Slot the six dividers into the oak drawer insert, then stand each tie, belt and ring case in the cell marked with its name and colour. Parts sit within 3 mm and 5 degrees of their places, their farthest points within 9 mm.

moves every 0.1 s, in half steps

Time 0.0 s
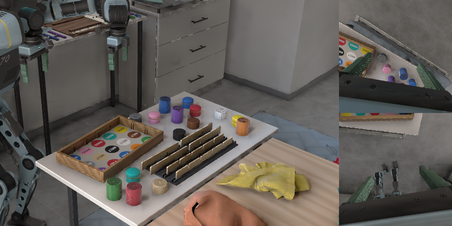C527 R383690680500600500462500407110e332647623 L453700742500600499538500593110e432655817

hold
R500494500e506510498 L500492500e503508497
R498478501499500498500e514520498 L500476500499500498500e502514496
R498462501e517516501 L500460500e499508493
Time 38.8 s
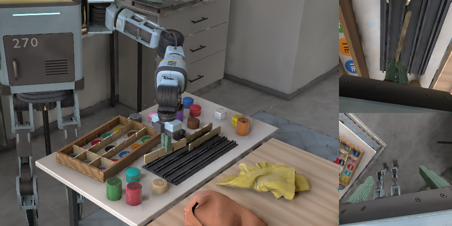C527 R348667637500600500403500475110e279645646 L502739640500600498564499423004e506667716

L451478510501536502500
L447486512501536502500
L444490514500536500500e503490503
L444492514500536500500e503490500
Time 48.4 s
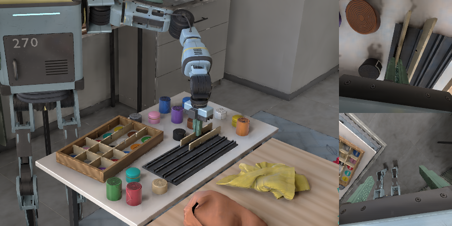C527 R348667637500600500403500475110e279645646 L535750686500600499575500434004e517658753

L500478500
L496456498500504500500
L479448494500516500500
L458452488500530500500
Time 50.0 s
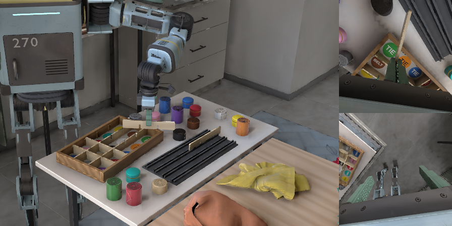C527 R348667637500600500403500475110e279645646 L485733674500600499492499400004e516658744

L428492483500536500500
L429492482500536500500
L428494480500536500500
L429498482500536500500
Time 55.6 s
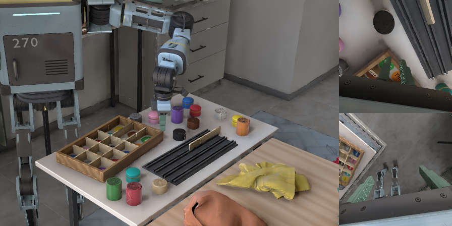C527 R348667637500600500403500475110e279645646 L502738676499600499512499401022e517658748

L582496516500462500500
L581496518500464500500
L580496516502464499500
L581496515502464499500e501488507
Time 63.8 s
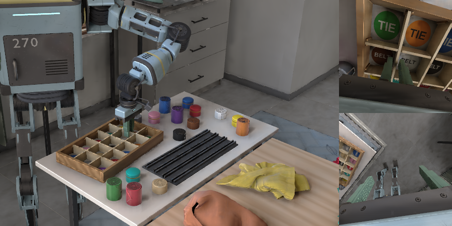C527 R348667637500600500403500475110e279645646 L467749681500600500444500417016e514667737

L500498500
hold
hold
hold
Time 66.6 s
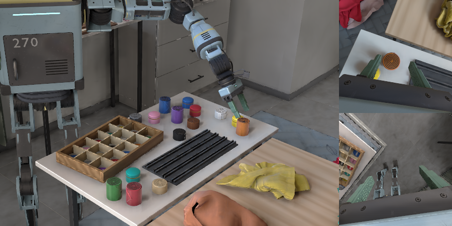C527 R348667637500600500403500475110e279644646 L582733700546582467443499418067e516647771

L521512503
hold
hold
hold
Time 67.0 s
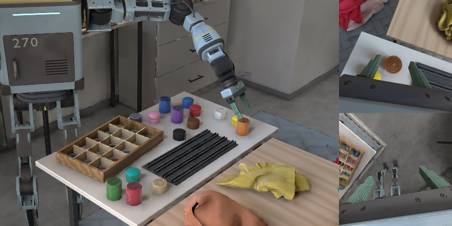C527 R348667637500600500403500475110e279644646 L584734700547581466444499417067e516648770

hold
L501510502
L500524503
L498546501
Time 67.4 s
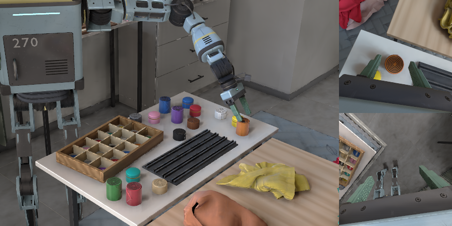C527 R348667637500600500403500475110e279644646 L584738701547582467444499417067e516649769

L502560499
L500550497
L500526500
L498510501
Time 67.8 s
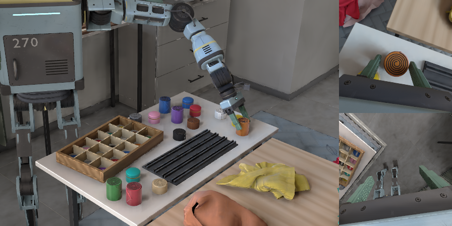C527 R348667637500600500403500475110e279644646 L584747701547582467444499417067e517654764

hold
hold
L502500499500500500474
hold
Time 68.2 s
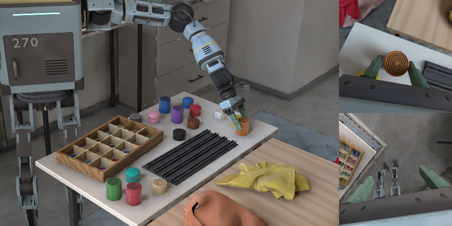C527 R348667637500600500403500475110e279644646 L584747701547582467444499417053e517654764

L500498500
hold
hold
hold
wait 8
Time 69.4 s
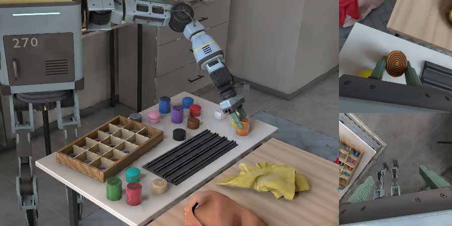C527 R348667637500600500403500475110e279644646 L584747701547582467444499417042e517654764

hold
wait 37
L500480500500500500497
L496458498500498500496
L471448491501492502500
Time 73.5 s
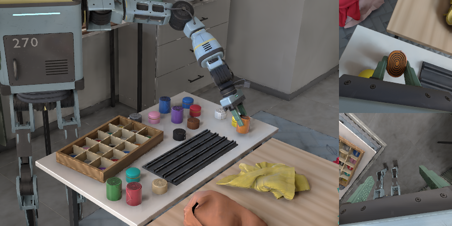C527 R348667637500600500403500475110e279644646 L584742700548581467444499417038e517652766

L442452481501486502500
L421466473500482500500
L410484469500480500500
L406494467500480500500
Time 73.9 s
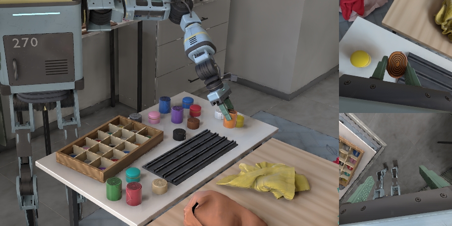C527 R348667637500600500403500475110e279644646 L567735695551582473455499411038e516647771

L406494467500480500500
L406494467500480500500
L405494466500480500500
L405494466500480500500
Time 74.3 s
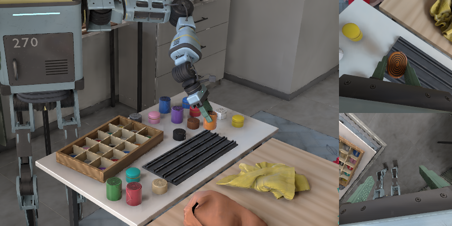C527 R348667637500600500403500475110e279644646 L546733688555582481469499405038e517651766

L405494469500480500500
L405492469500480500500
L405494469501480502500e498532436
L406494467501480502500e496532427
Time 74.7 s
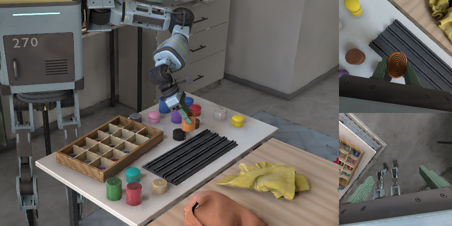C527 R348667637500600500403500475110e279644646 L525731681556582490484499401038e517658755

L406492467500480500500
L405496469500480500500
L406492467500480500500
L405494469503480500500
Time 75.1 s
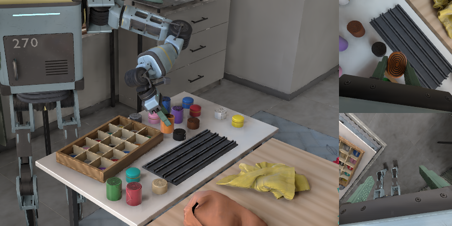C527 R348667637500600500403500475110e279645646 L504730674557582498499498400038e514666738

L403494467503480500500
L403496467500480500500e457526410
L409502470500480500500e457506410
L436514478500486500500e467496431
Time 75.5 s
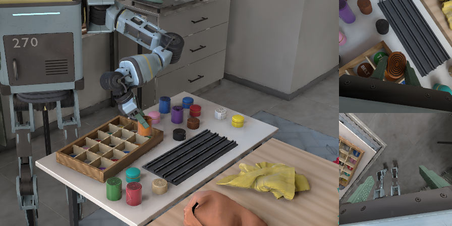C527 R348667637500600500403500475110e279644646 L483729667557582508515499401038e505672718

L464526489500490500500e478498459
L486516496e490498482
hold
L498502501
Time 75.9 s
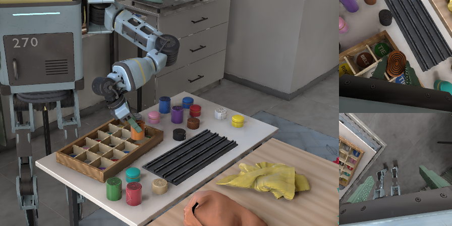C527 R348667637500600500403500475110e279644646 L478732665556582510519499402038e502672712

hold
L500502500
L502518499e499496496
L502534499e497496490
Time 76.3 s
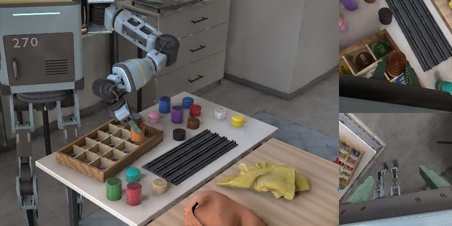C527 R348667637500600500403500475110e279644646 L478735665556582510519499402038e502671712

L499540498e493504492
L499540498
L500530500
L498522501
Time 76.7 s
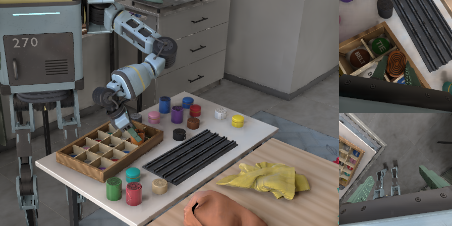C527 R348667637500600500403500475110e279644646 L478743665556582510519499402038e500673710

L500510500
L500506500500500500516
hold
hold
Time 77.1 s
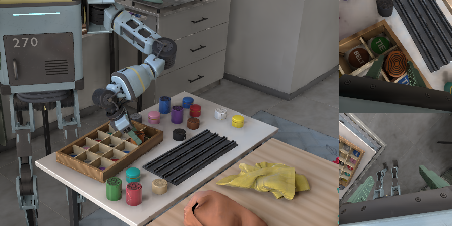C527 R348667637500600500403500475110e279644646 L478744665556582510519499402054e500674710

hold
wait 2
L500480500
L500458500
L501436502500498500500e514460498
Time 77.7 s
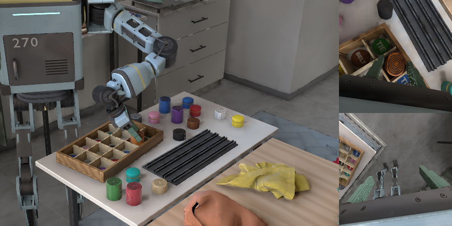C527 R348667637500600500403500475110e279644646 L478739665556582510519499402054e501672711

L503428510500494500513e519436494
L515444545500482500500e529432512
L526472583500470500500e535446538
L533492600500464500500e538470560
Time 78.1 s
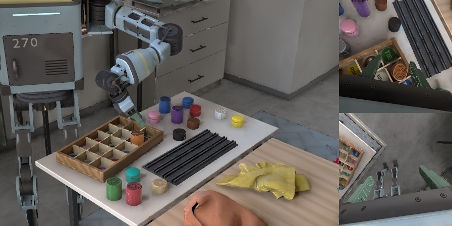C527 R348667637500600500403500475110e279645646 L481728675554582517531499405067e507659714

L533502603501464502500e536488572
L533506606503464500500e534496579
L532504602502462499500e530494585
L529504602500464500500e526490588
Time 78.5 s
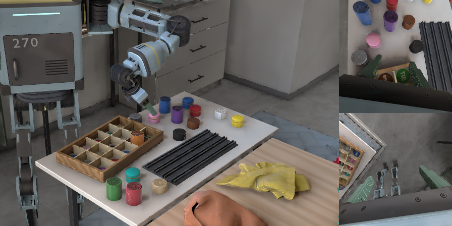C527 R348667637500600500403500475110e279645646 L488729698547582531556499417067e514657732

L530504603500464500500
L530504603501464502500
L531504600501464502500
L529506602500464500500
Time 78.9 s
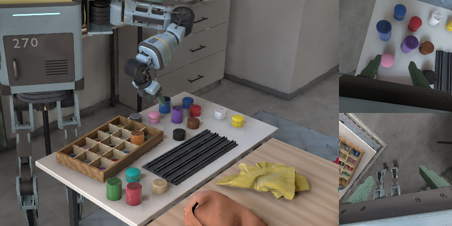C527 R348667637500600500403500475110e279645646 L495730720536583543577500436067e518654754

L529504602502464499500
L529506602502464499500
L528510594500466500500
L522516571500472500500
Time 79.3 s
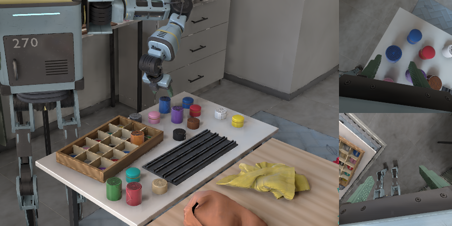C527 R348667637500600500403500475110e279645646 L502732742524583551591499459067e515647776

L512522542500482500500
L506516519500490500500
hold
hold
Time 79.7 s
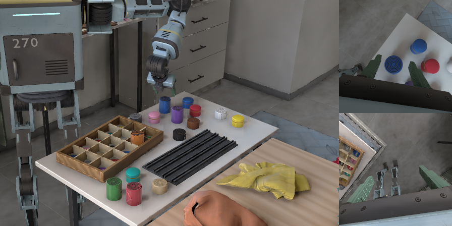C527 R348667637500600500403500475110e279645646 L503735748519583553595499468067e514646779

hold
L499510498
L499522498501502502500
L502544499
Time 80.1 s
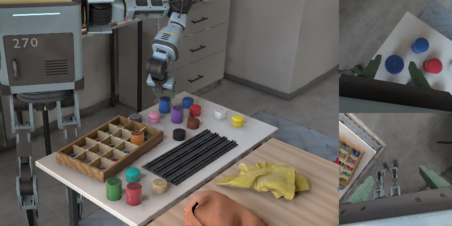C527 R348667637500600500403500475110e279645646 L503738748519582554594500467067e514647778

L502560499
L500548500
L499526498
hold
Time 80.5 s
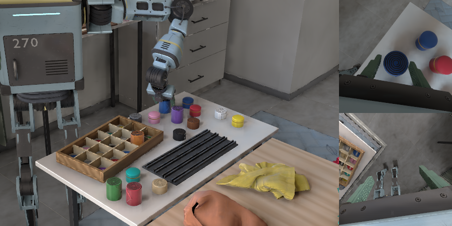C527 R348667637500600500403500475110e279645646 L503747748519582554594500467067e516650771

L500502500
L500500500499500498475
hold
hold
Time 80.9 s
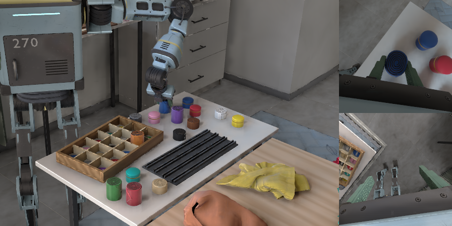C527 R348667637500600500403500475110e279645646 L503747748519583553594499467042e516650771

L500500500500500500494
hold
hold
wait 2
L500476500
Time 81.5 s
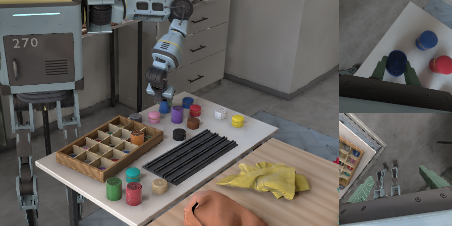C527 R348667637500600500403500475110e279645646 L503747748519582553594499467039e516650771

L499452496500502500500
L491440474500512500500
L480438446501522502500
L472454421501526502500
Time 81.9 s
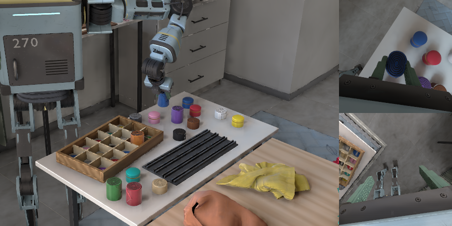C527 R348667637500600500403500475110e279645646 L501735742523583551591500459039e516648773

L468474404500530500500
L464484397500530500500
L464488397500530500500e501528391
L464488399502530499500e494518389
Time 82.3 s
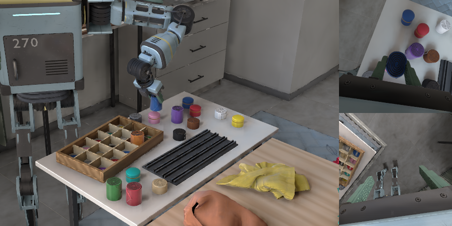C527 R348667637500600500403500475110e279645646 L493730720534583545579500439039e517655752

L464488397500530500500e487516393
L464488397500530500500e481516398
L462488398500530500500e475510400
L462488398500530500500e468490398
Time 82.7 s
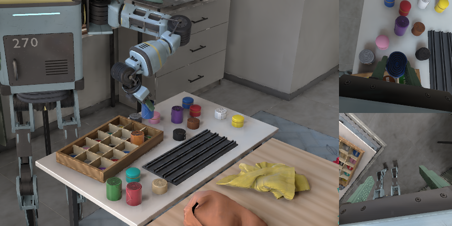C527 R348667637500600500403500475110e279645646 L485727697544582536563500423039e513658729

L462488398498532501500e461470396
L463488395498532501500e455462402
L463488395500530500497e452468410
L464488397499530498496e449478422
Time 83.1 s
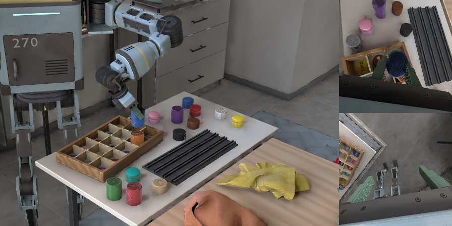C527 R348667637500600500403500475110e279644646 L477724674551582525543500410036e504651707

L464494399499530498500
L464506402498530501500
L467528412498528501500
L481542448500518500500
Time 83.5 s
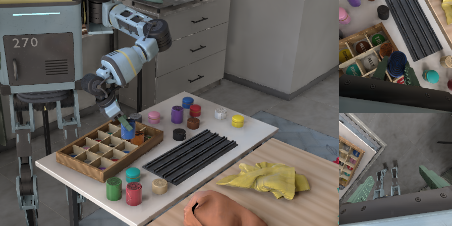C527 R348667637500600500403500475110e279644646 L469726653556582512522500402035e492652693

L494544484500508500500
L501530502
hold
hold
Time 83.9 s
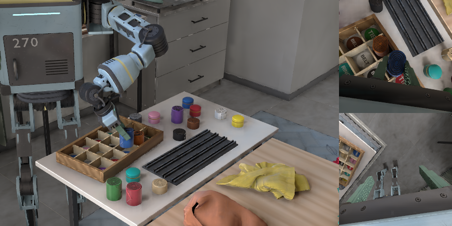C527 R348667637500600500403500475110e279644646 L468732651556582511519500402035e490655692

hold
L500518500
L500536500
L498544501
